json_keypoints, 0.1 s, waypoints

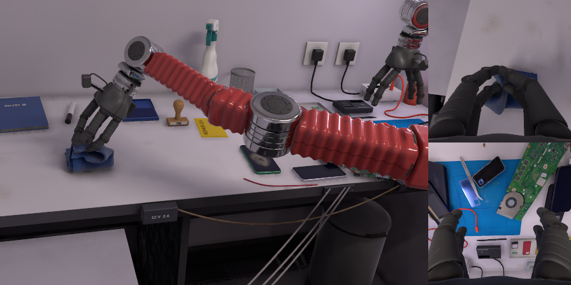R 532 47 906, 0 0 -100, 0 100 0, 126, tips 18 -74 147, 18 74 147, -18 74 147, -18 -74 147. L 492 890 841, -6 57 -82, 99 10 0, 0, tips 19 3 147, 18 -6 148, -18 -3 147, -18 15 146. Camera -517 962 1358, 84 -32 -45, -31 -95 10
{"right": {"points": [532.7, 47.4, 1026.1, 532.4, -25.7, 906.1, 532.4, 120.4, 906.1], "thumb": [18.4, -73.8, 146.7], "index": [18.4, 73.6, 146.7], "middle": [-18.4, 73.6, 146.7], "ring": [-18.4, -73.6, 146.7]}, "left": {"points": [499.6, 821.0, 938.6, 502.0, 891.0, 840.6, 482.2, 888.9, 840.6], "thumb": [18.5, 3.3, 146.7], "index": [18.4, -5.6, 148.5], "middle": [-18.4, -3.3, 146.8], "ring": [-18.4, 14.5, 146.1]}}

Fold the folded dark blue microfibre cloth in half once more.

{"right": {"points": [532.5, 47.4, 1026.1, 532.3, -25.7, 906.1, 532.3, 120.4, 906.1]}, "left": {"points": [509.1, 821.9, 936.1, 511.6, 891.8, 838.1, 491.7, 889.7, 838.1], "thumb": [18.5, -24.9, 127.7], "index": [18.4, 37.5, 115.4], "middle": [-18.4, 34.5, 117.4], "ring": [-18.4, -25.8, 121.1]}}
